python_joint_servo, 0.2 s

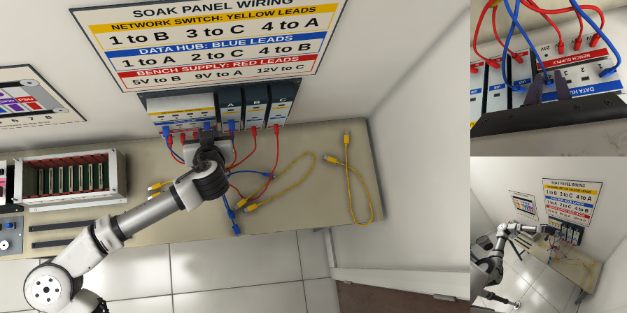R joints -37 101 84 112 118 76 107, 815 -179 191, 68 -10 -73, 14 99 0, 24. Torso joints 602. Base. Camera 491 -165 1189, 24 -6 -97, -25 -97 0
arm.servo_j([-0.642, 1.769, 1.463, 1.955, 2.061, 1.328, 1.871])
arm.gripper.move(0.024)
torso.move(0.602)
base.move(0.000, 0.000, 0.000)

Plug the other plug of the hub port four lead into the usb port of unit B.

arm.servo_j([-0.659, 1.787, 1.437, 1.990, 2.032, 1.348, 1.864])
